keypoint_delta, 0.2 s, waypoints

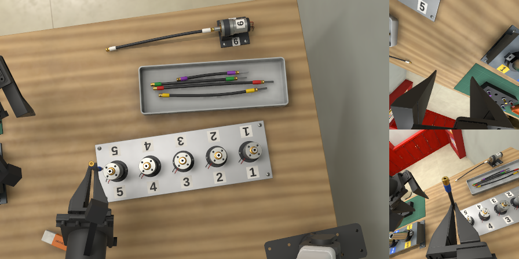R -158 626 -2, -6 54 84, 98 17 -4, 5. L -320 693 83, 2 98 20, -91 10 -41, 75. Camera 1642, 0 99 10, 100 0 0

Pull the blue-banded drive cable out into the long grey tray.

R499476500502493503493492504 L500500501
